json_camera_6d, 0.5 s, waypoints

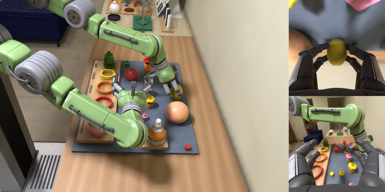R -42 -56 892, -2 -65 76, 100 4 6, 100, tips 19 -58 147, 18 58 147, -18 58 147, -18 -58 147. L 136 -21 1085, 44 68 59, -2 -65 76, 39, tips 19 27 146, 18 -28 146, -18 -27 146, -18 27 146. Base. Camera 1604, 6 -76 -65
{"right": {"position": [-0.042, -0.056, 0.892], "rotation": [0.066, -0.758, -0.649, 0.998, 0.036, 0.060], "gripper": 0.100, "thumb": [0.019, -0.058, 0.147], "index": [0.018, 0.058, 0.147], "middle": [-0.018, 0.058, 0.147], "ring": [-0.018, -0.058, 0.147]}, "left": {"position": [0.136, -0.021, 1.085], "rotation": [-0.899, 0.348, 0.267, -0.025, -0.648, 0.761], "gripper": 0.039, "thumb": [0.019, 0.027, 0.146], "index": [0.018, -0.028, 0.146], "middle": [-0.018, -0.027, 0.146], "ring": [-0.018, 0.027, 0.146]}, "base": [0.000, 0.000, 0.000]}

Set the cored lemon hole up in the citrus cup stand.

{"right": {"position": [-0.044, -0.090, 0.930], "rotation": [0.060, -0.754, -0.654, 0.998, 0.031, 0.055], "gripper": 0.101, "thumb": [0.019, -0.058, 0.147], "index": [0.018, 0.059, 0.146], "middle": [-0.018, 0.059, 0.147], "ring": [-0.018, -0.057, 0.147]}, "left": {"position": [0.089, -0.066, 1.052], "rotation": [-0.890, 0.446, 0.091, -0.054, -0.303, 0.952], "gripper": 0.024, "thumb": [0.019, 0.016, 0.143], "index": [0.018, -0.010, 0.141], "middle": [-0.018, -0.010, 0.141], "ring": [-0.018, 0.009, 0.140]}, "base": [0.000, 0.000, 0.000]}
